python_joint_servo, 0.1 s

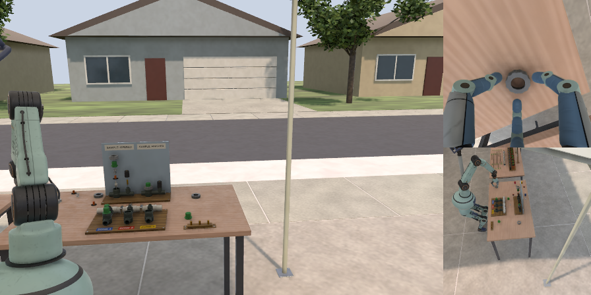R joints -32 26 113 -12 31 -78, 354 242 31, 0 0 -100, -50 87 -1, 60, tips 0 -38 147, 33 18 147, -33 19 147. Torso joints 160. Base. Camera -1051 -534 685, 97 -4 -23, -4 -100 -1
arm.servo_j([-0.565, 0.460, 1.976, -0.211, 0.550, -1.357])
arm.gripper.move(0.060)
arm.move_thumb(0.000, -0.038, 0.147)
arm.move_index(0.033, 0.018, 0.147)
arm.move_middle(-0.033, 0.019, 0.147)
torso.move(0.160)
base.move(0.000, 0.000, 0.000)

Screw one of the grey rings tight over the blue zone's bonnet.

arm.servo_j([-0.565, 0.481, 1.977, -0.219, 0.527, -1.348])
arm.move_index(0.033, 0.019, 0.147)
